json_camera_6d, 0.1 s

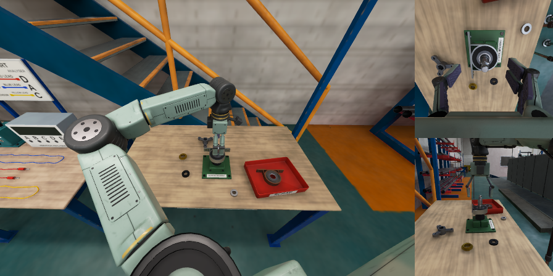R 46 27 612, 0 73 68, -3 68 -73, 92. Base. Camera 602, 0 -74 -68
{"arm": {"position": [0.046, 0.027, 0.612], "rotation": [1.000, 0.019, -0.023, -0.030, 0.680, -0.733], "gripper": 0.092}, "base": [0.000, 0.000, 0.000]}

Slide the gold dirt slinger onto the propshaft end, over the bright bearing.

{"arm": {"position": [0.043, 0.010, 0.598], "rotation": [1.000, 0.020, -0.023, -0.030, 0.678, -0.734], "gripper": 0.088}, "base": [0.000, 0.000, 0.000]}
